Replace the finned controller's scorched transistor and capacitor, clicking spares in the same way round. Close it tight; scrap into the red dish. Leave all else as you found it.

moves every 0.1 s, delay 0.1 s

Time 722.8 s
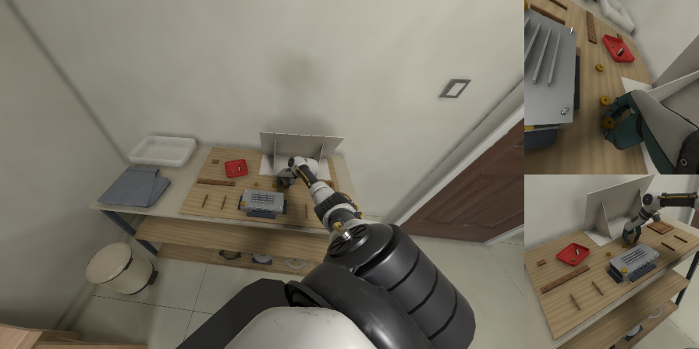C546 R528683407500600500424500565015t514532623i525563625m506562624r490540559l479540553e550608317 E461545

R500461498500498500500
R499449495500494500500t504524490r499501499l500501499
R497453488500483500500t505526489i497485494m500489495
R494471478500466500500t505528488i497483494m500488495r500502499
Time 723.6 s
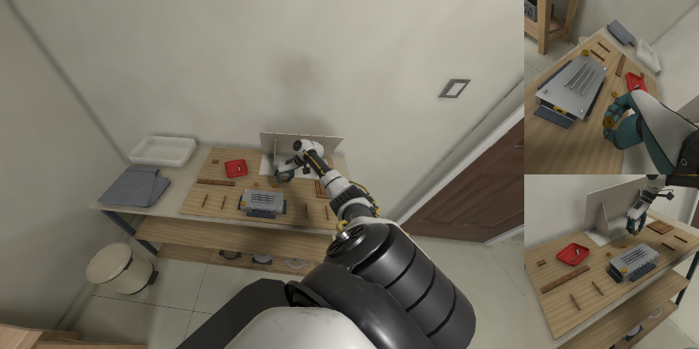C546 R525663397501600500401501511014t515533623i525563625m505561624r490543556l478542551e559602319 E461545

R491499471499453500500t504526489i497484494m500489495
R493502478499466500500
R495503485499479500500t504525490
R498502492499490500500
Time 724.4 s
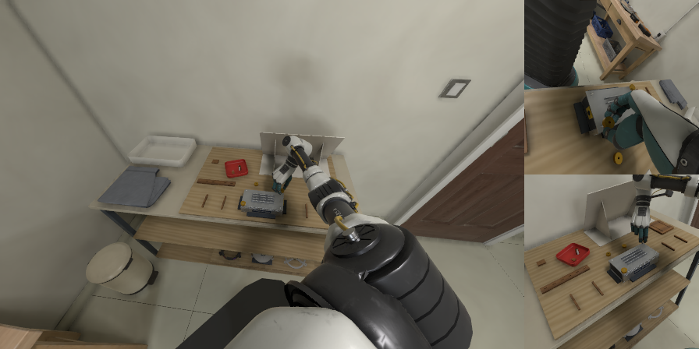C546 R522664385500600500418500443014t515533623i525563625m506561624r490543556l478542551e546602324 E461545

Rt503523491i496485494m499490496
hold
Rt503522491
Rt504523491i497484494
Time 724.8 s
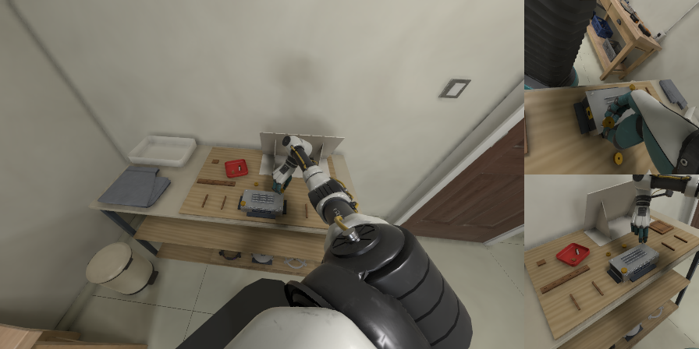C546 R522664385500600500418500443014t515533623i524563625m505561624r490543556l478542551e546602324 E461545

Rt504524490m500490495
Rt504525490
hold
Ri497483494
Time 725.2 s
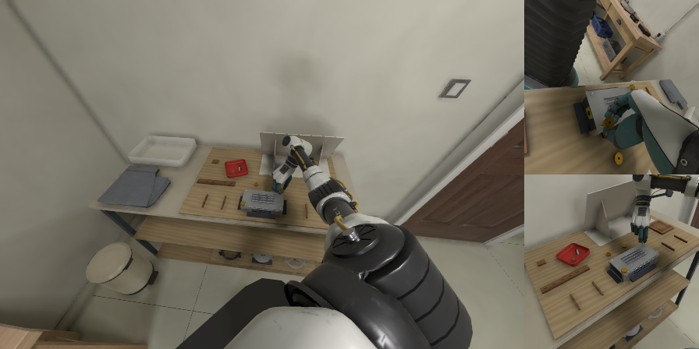C546 R522664385500600500418500443014t515533623i524563625m505561624r490543556l478542551e546602324 E461545

hold
hold
R500501499t503525490
R501505500500500501500
R500506500
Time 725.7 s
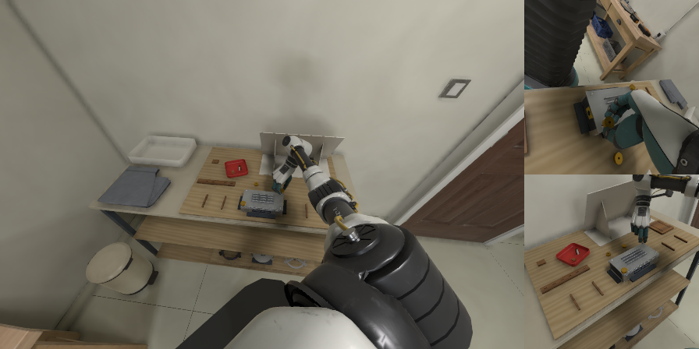C546 R522665385500600500417500444014t515533623i525563625m505561624r490543556l478542551e544602325 E461545

R500505499
R500503498
R500500497
hold
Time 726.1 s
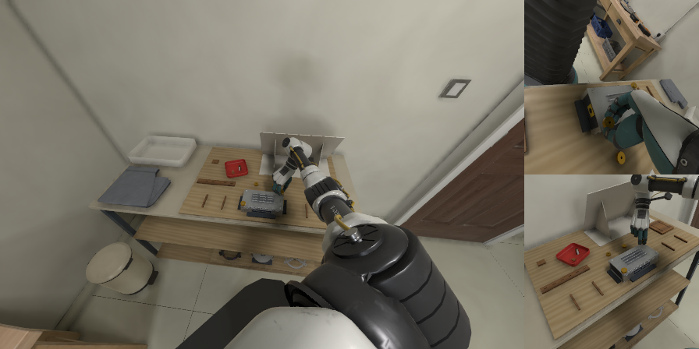C546 R522668385499600500418499443014t515533623i525563625m505561624r490543556l478542551e543601325 E461545

hold
Rt503524491
R500498498
R500500498
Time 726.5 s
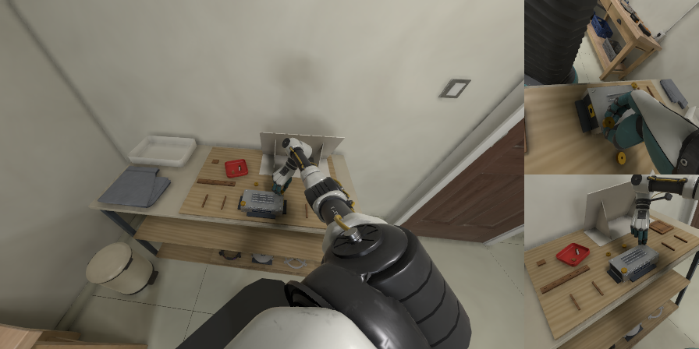C546 R522668385499600500418499443014t514533623i524563625m505561624r490543556l478542551e543601325 E461545

R500501498
R500501498
R500499498501501500500t504523491i497485494m501491496
R500498498501503500500
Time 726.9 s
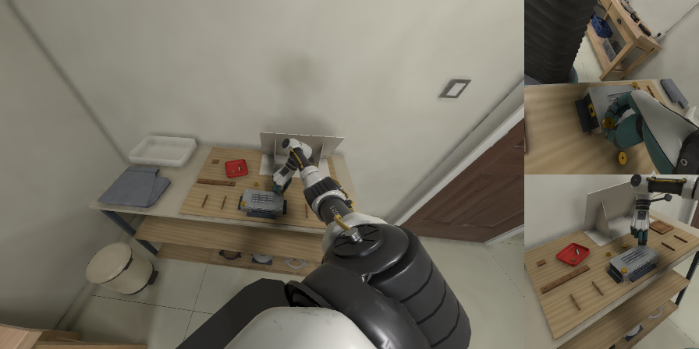C546 R522669385499600500418499443014t514532623i524563625m505561624r490543556l478542551e542601326 E461545

R501498498500511499500
R502498499500525499500m500491496
R502498498501538500500
R502497498501545500500i496484494
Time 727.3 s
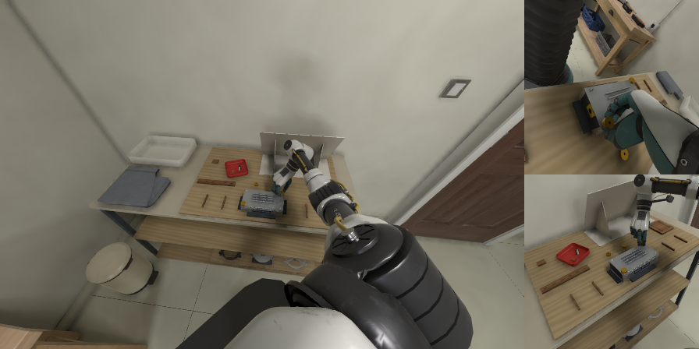C546 R522669385501600500410500457015t514532623i525563625m507562624r490543556l478542551e549604322 E461545

R501497498500548501500t505524491m499490496
R501498498500547501500
R500497498501543501500
R500498498501540500500
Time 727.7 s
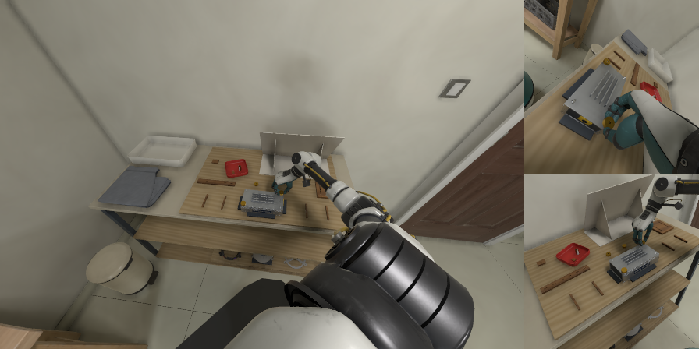C546 R522669385500600500402501518015t515533623i524564625m506562624r490543556l478542551e570605309 E461545

R499498498500538500500t504524490i497482493m500489495
R499497498500539501500
R499497498501539501500
R499497498501539500500
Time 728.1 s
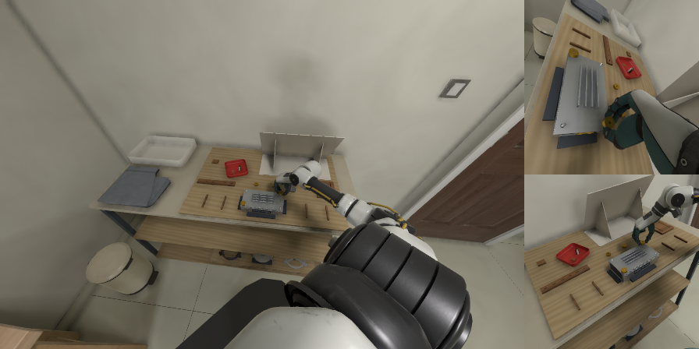C546 R522669385500600499425501566014t515533623i524563625m506562624r490543556l478542551e577606300 E461545

R499497498501542500500
R499498499500547500500
R499497499500552499500
R499497499500556499500
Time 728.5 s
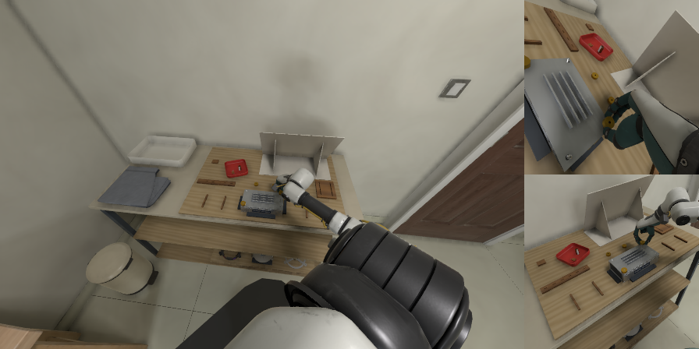C546 R522669385499600500473500596014t515533623i524563625m506561624r490543556l478542551e571616292 E461545

R499497499500558499500
R499497499500559499500t503523491m500491496
R499498500500559499500
R499498500500559499500
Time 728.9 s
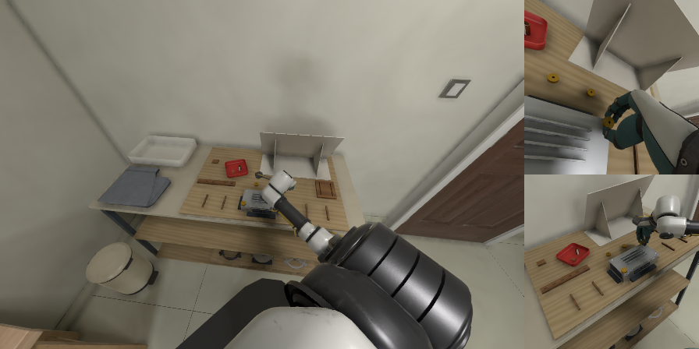C546 R522669385499600500549501587015t515532624i524563625m506561624r490543556l478542551e548627291 E461545

R500497499500559499500
R500497499500559499500i497485494
R500497499500545499500
R500497499500523500500
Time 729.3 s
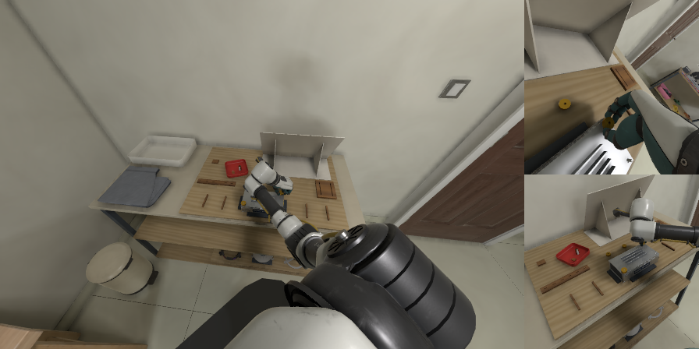C546 R522669385499600500597501525015t515532624i524562625m506561624r490543556l478542551e527624302 E461545

R501497499500506500500
hold
hold
R501497499500498500500t503517494i498489496m500494497
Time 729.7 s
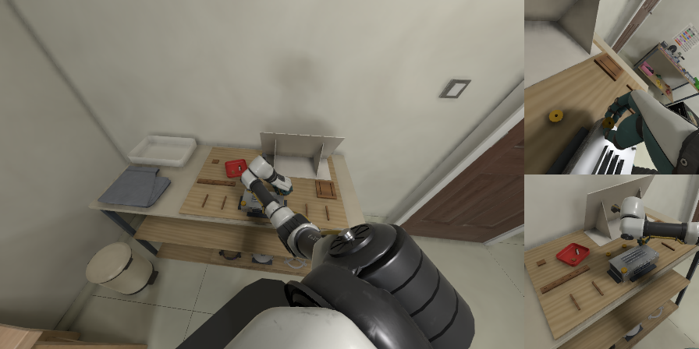C546 R522669385500600500600500504015t514532624i524562625m506561624r490543556l478542551e523621306 E461545

R501497499500492500500t501505498i499497499m500498499
R501497500500474500500t500499500i500501500m500501500
R500497499500455500500t500497500i500504500m500504500
R500497499501443500500t500495500i500505500m500506500
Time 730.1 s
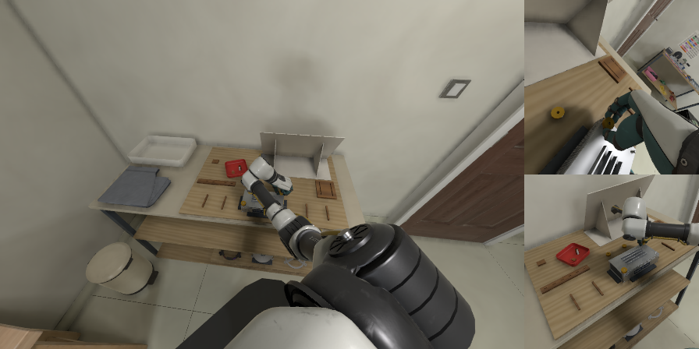C546 R522669385500600500598500518017t514530624i524563625m506561624r490543556l478542551e525623304 E461545

R500498498501440500500t500495500i500506500m500507500r500497503l500500503
R500499498500440500500t500496500i500503500m501505501r500498506l500498505
R500499498500441500500r500499505l500499503
R499499498500441501500i500500501r500500503l501498504
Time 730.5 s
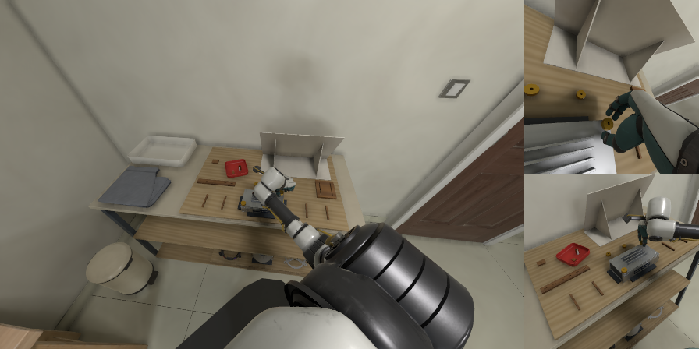C546 R522669385500600500556500583030t514524624i524569625m506569624r490540559l478541554e544627292 E461545

R499499498500441501500t501500501r500500502
R499499499500445501500r500500502l501499503
R499499499500450501500r500500502l500500502
R499498499500455502500r500500502
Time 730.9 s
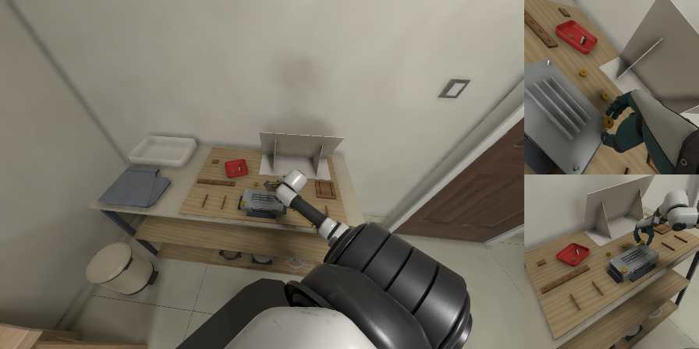C546 R522669385501600500480500598031t515523625i524569626m507570625r490541563l479539558e568618292 E461545

R499498500500459501500r500500502l500500501
R500499500500461501500
R499499500499462501500i500501500
R500498500499462501500
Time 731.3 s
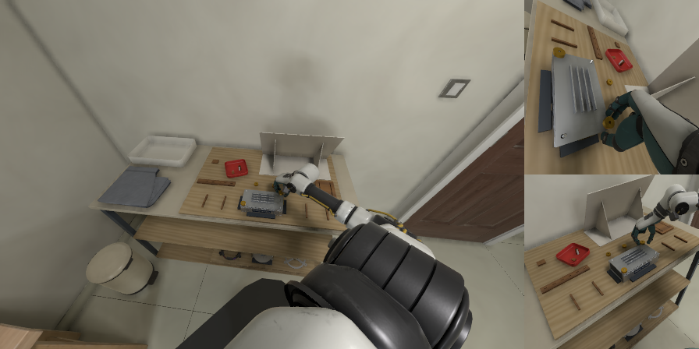C546 R522669385501600501429500570031t515524625i524569626m507570625r490540565l479539559e577607299 E461545

R499498500499461501500
R499498500500459500500
R498498500500455500500
R499498500500453500500
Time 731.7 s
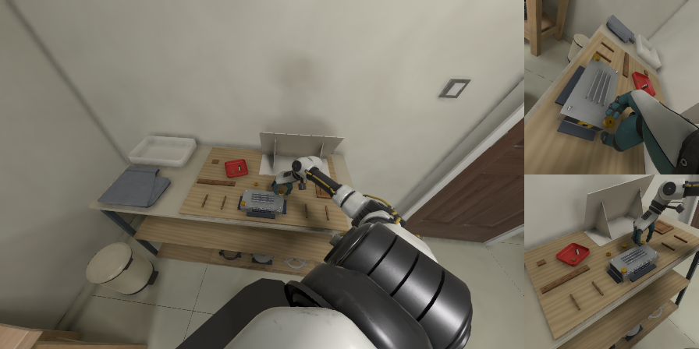C546 R523669385501600501403501523031t515524625i524570626m507570625r490541565l479539559e572605308 E461545

R498498499499454501500
R498498499499456500500
R498498498499462499500
R498497497499476499500
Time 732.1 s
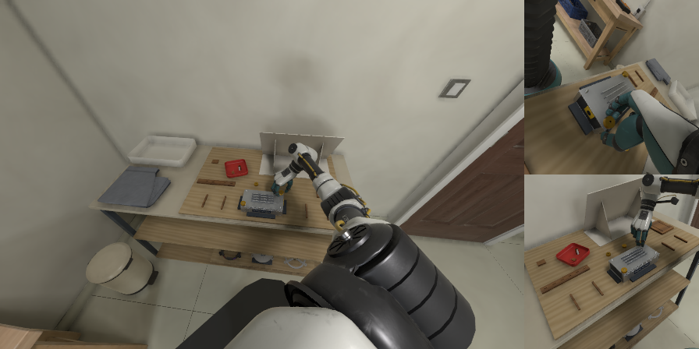C546 R523669386499600501407500462031t515524625i524570626m507570625r490541565l479539559e552604320 E461545

hold
hold
hold
hold
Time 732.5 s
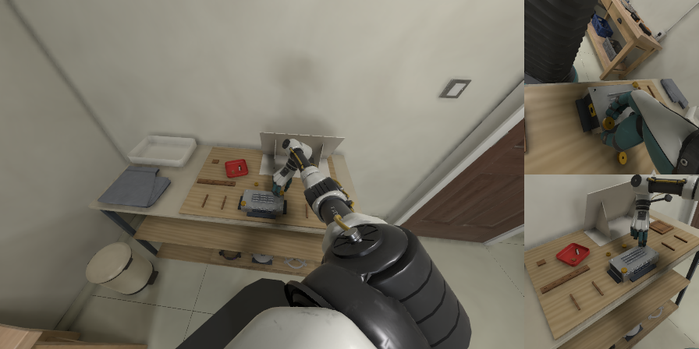C546 R522669385500600500418500443031t515524625i524570626m507570625r490541565l479539559e543602325 E461545

hold
hold
R499498497
R499498497
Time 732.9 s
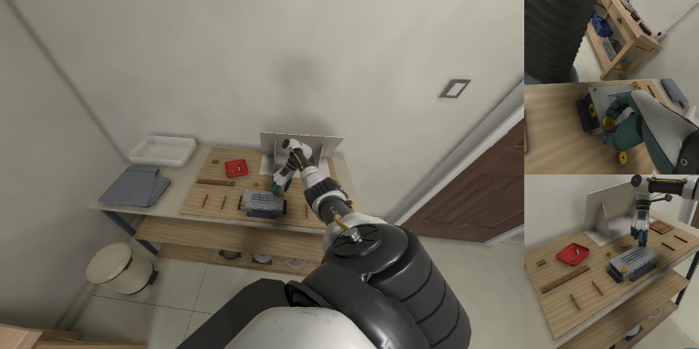C546 R522669385500600500417500444031t515524625i524570626m507570625r490541565l479539559e543602325 E461545

hold
hold
R500498498500501500500t500506500i500494500m500496501
R500497498500502500500
R500497497500503500500t500506500i500494500m500495500
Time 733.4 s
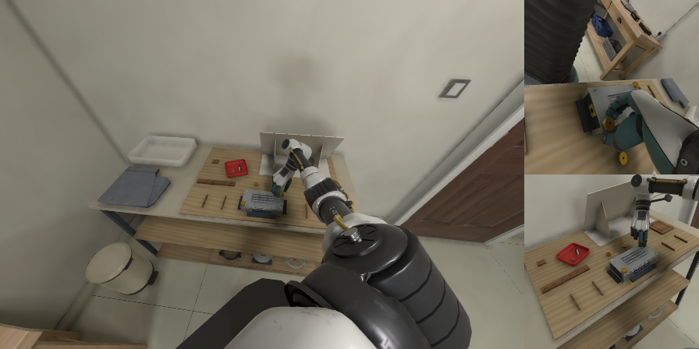C546 R522669385500600500417500444026t515526625i524567626m507568626r490541565l479539559e543602325 E461545

R500497497500504500500t500505500i500495500m500494500
R500498497500507500500t501510497i499495498m500495498
R500498498501512500500t502522492i498489496m499490496r500500497l500500498
R501499499501526500500t503529488i497487495m499487494l501500497
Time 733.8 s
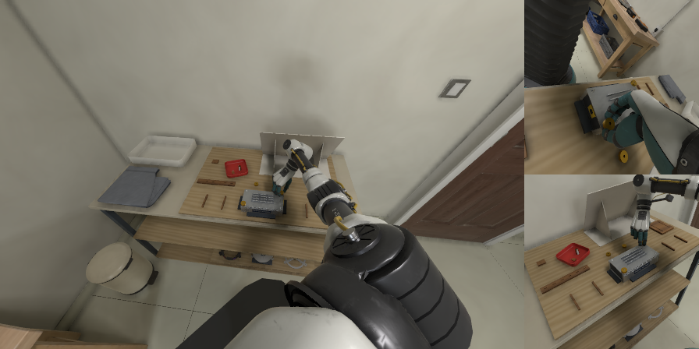C546 R522669385500600500414500449018t515530625i524563626m507564626r490541565l479539559e546603323 E461545

R501498499501540500500t502522492i498490497m499490496
R500497498500547501500i498489496m499489495r499500497l501501497
R500498498500548501500t502523491i498487496m499487494
R500498499500546501500t503525490i498486495m500485493r500500497l500500498
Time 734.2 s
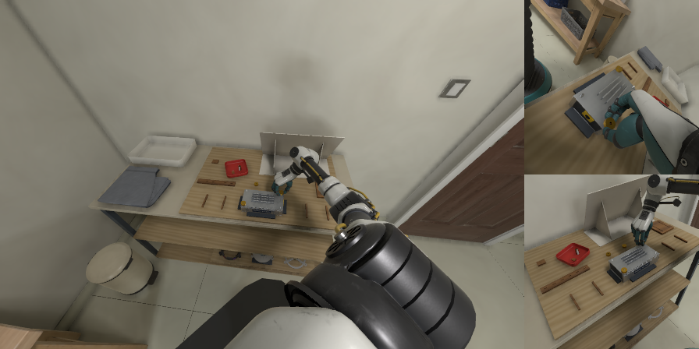C546 R522669385501600500400501494015t515533624i524562625m506564625r490540562l479539556e564606313 E461545

R500498499501543500500r500501497l500500498
R500498499501540500500m500486494l500500498
R500498499501539500500t503523491i498488496r500501498l500501498
R500498499501538500500
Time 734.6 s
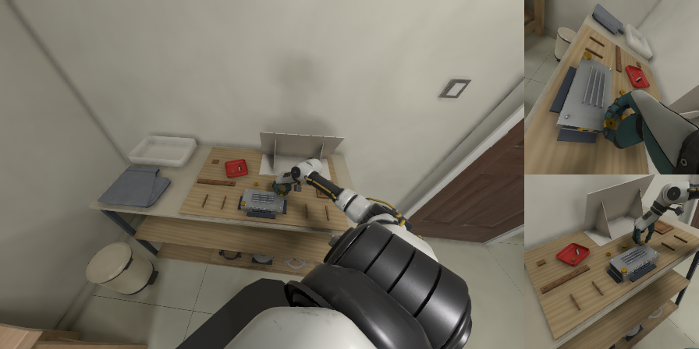C546 R522669384500600500414500551015t515533624i524561625m507564625r490541558l479540553e577605303 E461545

R500497499501539500500t503521492i498489496m499487494r500501498l500501498
R500498499500541500500t503520493
R500498499500545499500t502519493r499501499l500501499
R500498499500550499500i498490497m499487495
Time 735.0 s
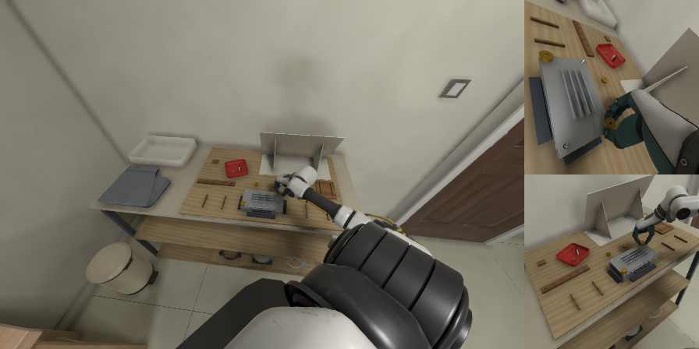C546 R522669384499600500451500587015t515533624i524562625m506564625r490542556l478541551e575612294 E461545

R501498499500555499500
R501498499500557499500
R501498499500559498500
R501498499499558498500
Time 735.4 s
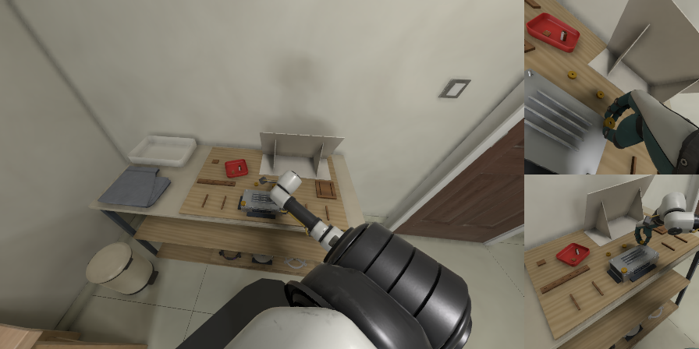C546 R522669385498600500521500598015t516533624i525562625m506564625r490542556l478542551e557624290 E461545

R501498499499558499500
R501498498499557499500t500515495i498491497m500490496
R501498498499558499500t500517495i498490497
R501498498499554499500t500519494m500490496
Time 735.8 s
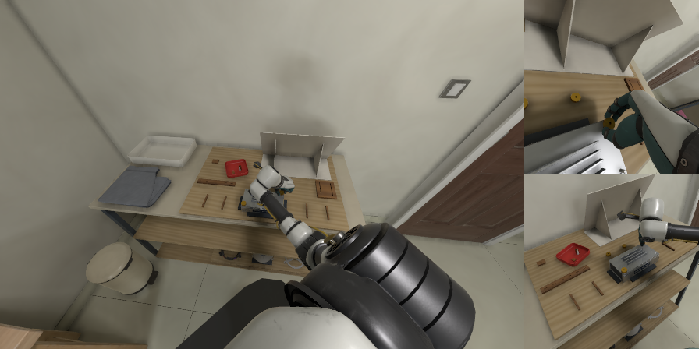C546 R522669385498600501585501553016t516532624i524562625m506563625r490542556l478542551e534626297 E461545

R501497497499536499500i498491497r500501500
Rt501518494i498493497m499491496
Rt501517494
Rt501516495i498494498m499492497
